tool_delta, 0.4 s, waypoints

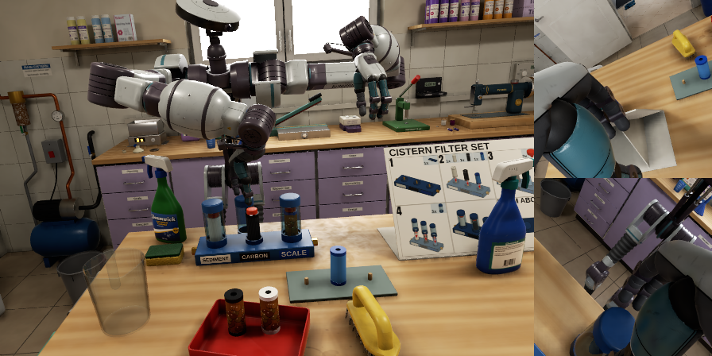R -96 384 1055, 0 100 1, -34 -1 94, 68, tips 21 13 154, 30 102 155, 6 102 154. L 290 171 1112, 0 100 -1, -28 0 96, 46, tips 21 -25 153, 30 -91 155, 5 -92 154. Base. Camera 522, -2 31 95, 100 7 0

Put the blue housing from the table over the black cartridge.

R500500516501499500499t500499500i500500500m500500500 L499499500499501501501t500500500 B500499500
